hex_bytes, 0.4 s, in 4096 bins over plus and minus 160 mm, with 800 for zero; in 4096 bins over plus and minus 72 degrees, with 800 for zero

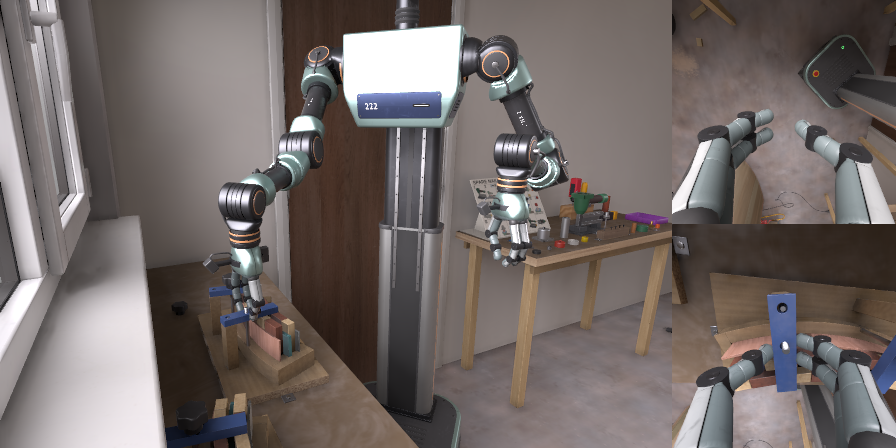R -181 387 798, -1 100 7, -56 -6 83, 22, tips 0 -19 145, 12 20 146, -12 20 146. L 374 303 886, 0 100 1, -33 -1 94, 23, tips 0 21 145, 12 -19 146, -12 -19 146. Base. Camera 1320, 0 25 97, 100 1 0

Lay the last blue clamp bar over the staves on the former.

7FE804806800800800C3E8007CD80280081E8038008348038037FD801800800800CEF800800800800800800800800800800800800
